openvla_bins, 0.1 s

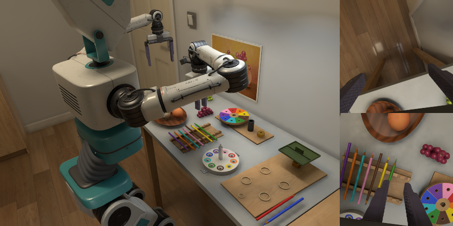R 139 -35 1175, 9 86 51, 76 -39 52, 30. L -52 -305 1545, 9 86 50, 94 -24 24, 128. Base. Camera 702, -9 -86 -50

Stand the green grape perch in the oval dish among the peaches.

142 133 116 128 131 130 60 128 128 128 128 128 128 255 128 128 128
